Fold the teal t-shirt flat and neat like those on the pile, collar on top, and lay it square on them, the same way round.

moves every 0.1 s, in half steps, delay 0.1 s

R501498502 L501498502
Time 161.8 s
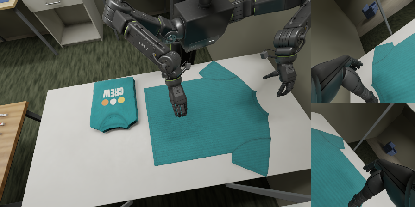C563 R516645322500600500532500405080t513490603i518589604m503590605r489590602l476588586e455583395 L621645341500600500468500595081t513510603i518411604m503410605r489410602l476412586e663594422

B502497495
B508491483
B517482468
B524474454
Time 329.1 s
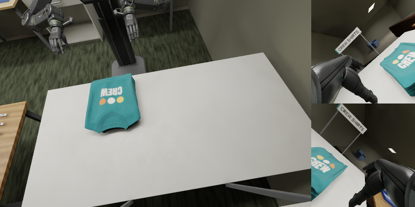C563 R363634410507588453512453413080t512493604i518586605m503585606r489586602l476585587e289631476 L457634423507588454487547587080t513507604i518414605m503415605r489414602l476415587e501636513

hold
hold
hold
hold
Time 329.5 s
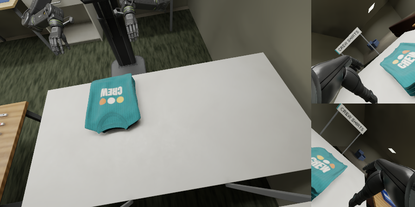C563 R363634410507588453512453413080t512493604i518586605m503585606r489586602l476585587e289631476 L457634423507588454487547587080t513507604i518414605m503415605r489414602l476415587e501636513

hold
hold
hold
hold
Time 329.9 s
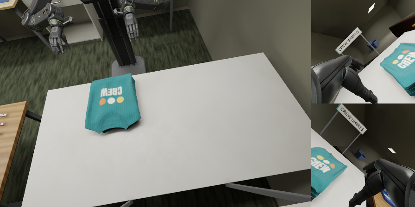C563 R363634410507588453512453413080t512493604i518586605m503585606r489586602l476585587e289631476 L457634424507588454487547587080t513507604i518414605m503415605r489414602l476415587e501636513

hold
hold
hold
hold
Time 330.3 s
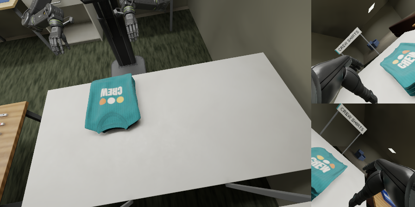C563 R363634410507588453512453413080t512493604i518586605m503585606r489586602l476585587e289631476 L457634424507588454487547587080t513507604i518414605m503415605r489414602l476415587e501636513

hold
hold
hold
hold
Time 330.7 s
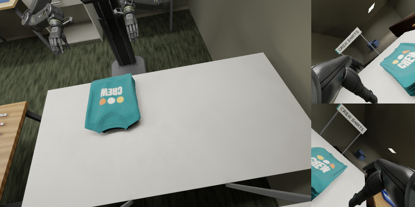C563 R363634410507588453512453413080t512493604i518586605m503585606r489586602l476585587e289631476 L457634424507588454487547587080t513507604i518414605m503415605r489414602l476415587e501636513

done
